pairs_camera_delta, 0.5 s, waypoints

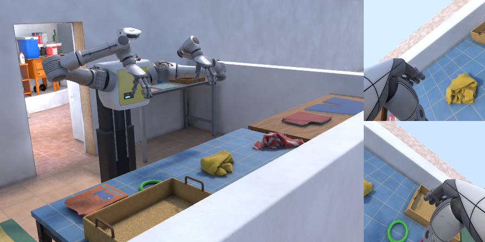R -196 -133 1750, 2 96 28, 69 19 -70, 104, tips 9 -10 133, 25 112 135, 7 113 135, -11 113 131. L 124 -225 2038, 2 96 28, -69 -19 70, 104, tips 9 10 133, 25 -112 135, 7 -113 135, -11 -113 131. Base. Camera 810, -3 -96 -28

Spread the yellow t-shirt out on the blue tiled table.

R: position x=+0 y=-1 z=+1 rotation rx=+0.0 ry=+0.0 rz=-0.1 | L: position x=+0 y=+0 z=+1 rotation rx=+0.0 ry=+0.0 rz=-0.1 | base forward=-8 left=+95 turn_left=+1.3
